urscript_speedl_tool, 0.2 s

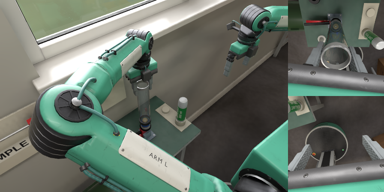R 360 503 639, -1 100 0, 83 1 55, 110. L -32 516 543, 0 100 1, 86 0 50, 52. Base. Camera 844, -4 71 70, 100 5 0

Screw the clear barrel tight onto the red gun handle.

speedl(in_tool([0.000, 0.000, 0.000, 0.00, 0.00, 0.00]), a=5) # right
rq_move(0) # right
speedl(in_tool([0.000, -0.003, 0.021, 0.00, 0.00, 0.00]), a=5) # left
rq_move(152) # left
set_base([0.000, 0.000, 0.00])
